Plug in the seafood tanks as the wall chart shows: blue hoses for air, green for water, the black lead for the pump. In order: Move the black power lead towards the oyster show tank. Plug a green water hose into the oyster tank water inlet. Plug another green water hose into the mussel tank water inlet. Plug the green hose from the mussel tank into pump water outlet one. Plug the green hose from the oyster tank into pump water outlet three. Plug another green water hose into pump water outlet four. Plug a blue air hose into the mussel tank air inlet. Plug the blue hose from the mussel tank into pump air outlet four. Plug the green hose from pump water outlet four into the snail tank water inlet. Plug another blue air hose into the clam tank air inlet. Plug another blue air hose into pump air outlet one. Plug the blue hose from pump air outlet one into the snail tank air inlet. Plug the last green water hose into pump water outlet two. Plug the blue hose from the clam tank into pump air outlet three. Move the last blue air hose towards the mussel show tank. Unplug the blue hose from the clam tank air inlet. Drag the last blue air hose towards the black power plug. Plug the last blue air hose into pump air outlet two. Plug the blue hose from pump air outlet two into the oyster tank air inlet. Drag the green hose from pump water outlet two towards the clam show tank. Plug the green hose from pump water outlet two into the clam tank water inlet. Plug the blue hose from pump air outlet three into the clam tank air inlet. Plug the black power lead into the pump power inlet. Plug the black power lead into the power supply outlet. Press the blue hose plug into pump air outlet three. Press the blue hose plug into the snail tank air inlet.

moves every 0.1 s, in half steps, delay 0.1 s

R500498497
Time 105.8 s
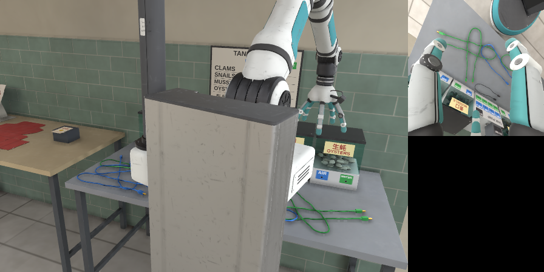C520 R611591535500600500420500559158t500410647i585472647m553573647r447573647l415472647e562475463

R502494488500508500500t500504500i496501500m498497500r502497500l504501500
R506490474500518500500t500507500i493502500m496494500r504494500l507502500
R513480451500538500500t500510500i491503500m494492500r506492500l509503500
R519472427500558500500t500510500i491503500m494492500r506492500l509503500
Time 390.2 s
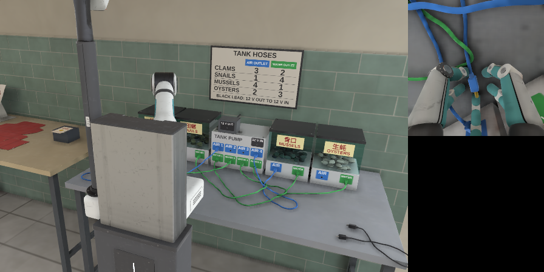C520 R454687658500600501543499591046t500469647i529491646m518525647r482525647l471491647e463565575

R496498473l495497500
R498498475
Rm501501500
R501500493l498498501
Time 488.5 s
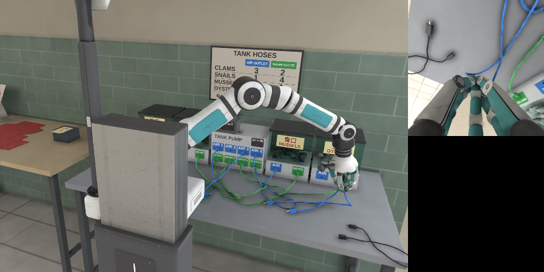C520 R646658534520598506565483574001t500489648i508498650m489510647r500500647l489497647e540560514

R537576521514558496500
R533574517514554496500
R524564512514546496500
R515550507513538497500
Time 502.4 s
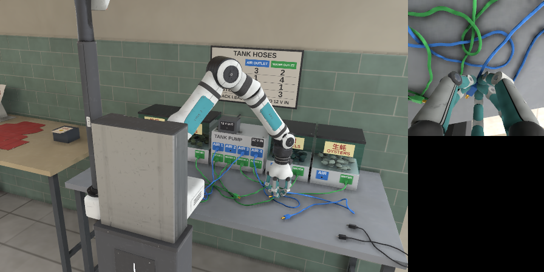C520 R584675555500600500505500400007t500488645i514499645m506506642r497514645l487491645e519543524

R466442537500410500500t500511494i483502490m492492494r505483490l515510490
R461458543500410500500t500513492i481503488m491491492r506481488l518511488
R456472546500410500500i480503487m491490491r507480487l519511487
R451484553500408503500t500513492i480503488
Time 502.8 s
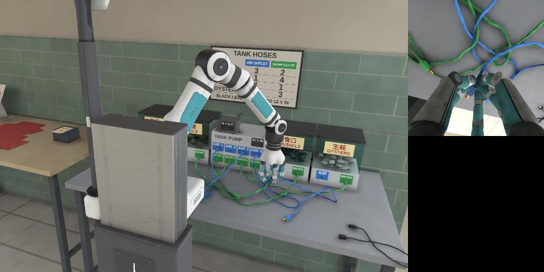C520 R577664564501600500566499425007t500488645i514499645m506506642r498514645l487491645e509537524

R450492557502408501500
R448496559503408500500
R447496557504410498500
R447496557505410497500
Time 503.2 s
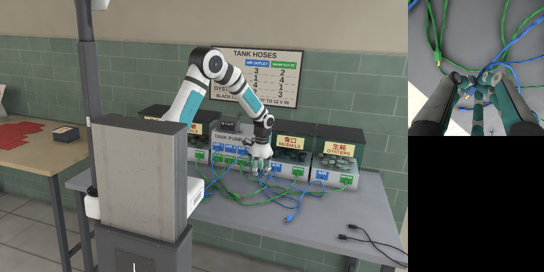C520 R566663577501600501599499486007t500488645i514499645m506506642r497513645l487491645e504536527

R448494556507408495500
R448496556505408494500
R448496556505410494500
R447496557506410492500
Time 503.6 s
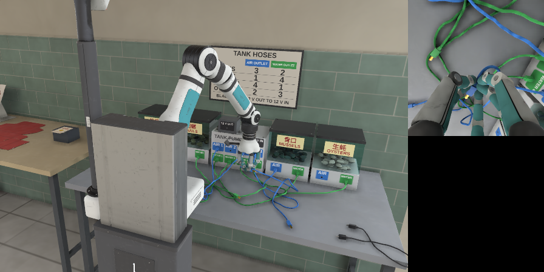C520 R554662590503600505585495552006t500488645i514499645m506506642r497513645l487491645e498535530

R448496556505410491500
R448496556505410488500
R448498556505408488500
R448500556503408487500
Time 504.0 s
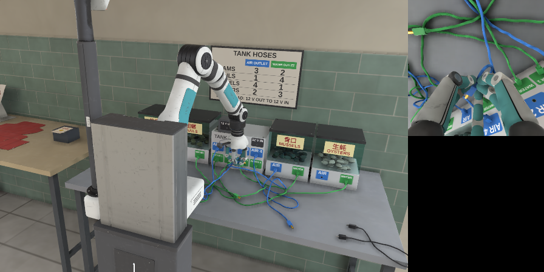C520 R543662603505599511532488594006t500488645i514499645m506506642r497513645l487491645e494534533

R451504555503412484500
R458508556503416484500
R468512554503422487500
R486514551503442490500
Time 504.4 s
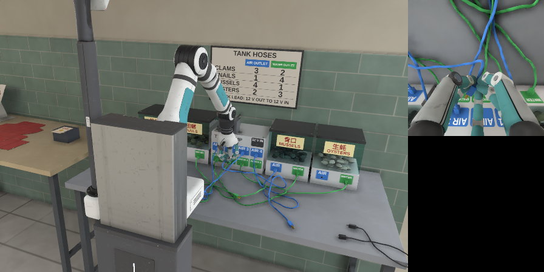C520 R533663616507598517466487593006t500488645i513499645m506506642r497513645l487491645e491535537

R501514545503462490500
R507510535502480494500
R506506521
R505502507t500511494i484502491m493492494r505483490l515511490
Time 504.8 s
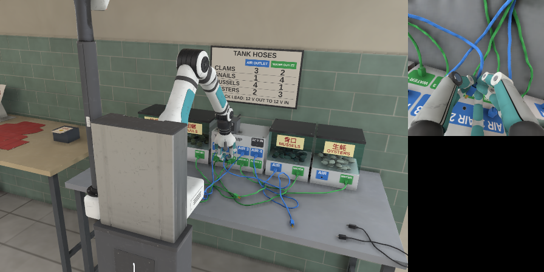C520 R533666626508598520443488582006t500488645i513499644m506506642r497513645l487491645e492539544

Rt500513492i482502489m492491492r507481488l517511488
Rt500509495i487501493m495495496r504486492l512509492
hold
hold
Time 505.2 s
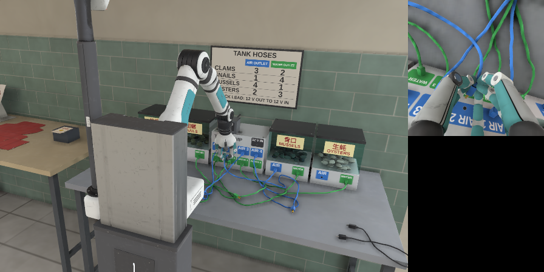C520 R533666626508598520444488582007t500488646i513499645m506506642r497514645l487491645e492539545

R509490518505482494500r504485492
R515486536508466491500
R514490533505474494500t500511493i485502491m493493494r505483490l515510490
R510498522503490497500t500512493i483502490m492491493r506482489l517511489
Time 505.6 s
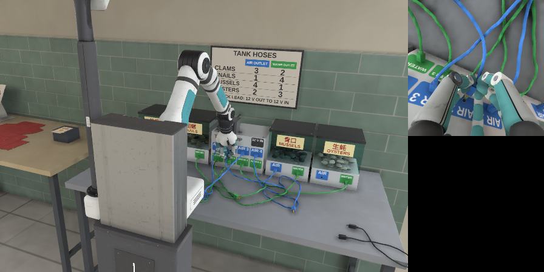C520 R535665631509597524431488572007t500488646i513499645m506506642r497514645l487491645e493540545

R507502514t500511493i485502491m493493494r505483490l515510490
R504500511t500509495i487501493m495495496r504485492l513510492
R502492504503500500500
R502486501507500498500
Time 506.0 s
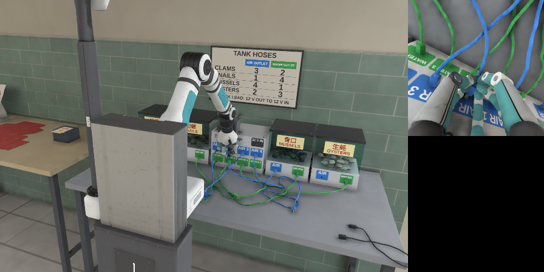C520 R537665635509596525430489570007t500488646i513499645m506506642r497514645l487491646e494542548

R503480500511500496500t500510494i486501492m494493495r505484491l514510491
R502478501515500494500t500512493i483502490m493492493r506482489l516511489
R502484504515500494500t500514492i481503489m492490492r507481488l518512487
R502490504512500495500t500514491i481503488m491489491r508480487l519512486
